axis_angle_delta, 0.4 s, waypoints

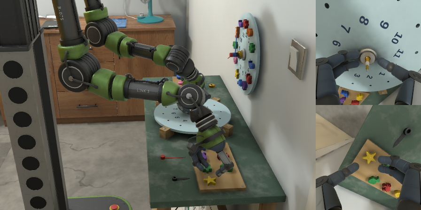R 489 -411 50, 5 -5 -100, -63 77 -7, 39, tips 0 -28 129, 12 27 130, -12 27 130. L 497 0 45, 0 0 -100, 94 33 0, 37, tips 0 28 130, 12 -27 131, -12 -26 131. Base. Camera 277 -1315 728, 6 89 -44, 100 -7 -1

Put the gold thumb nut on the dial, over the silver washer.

right position: 0.0 0.0 0.0; gripper: 3.9; thumb: 0.0 0.0 0.0; index: 0.0 0.0 0.0; middle: 0.0 0.0 0.0
left position: 0.0 0.0 1.5; rotation: 0.86 0.14 0.49 0.2; gripper: 3.9; thumb: 0.0 0.1 0.0; index: 0.0 -0.1 0.0; middle: 0.0 -0.1 0.0
base: 0.0 0.0 0.0
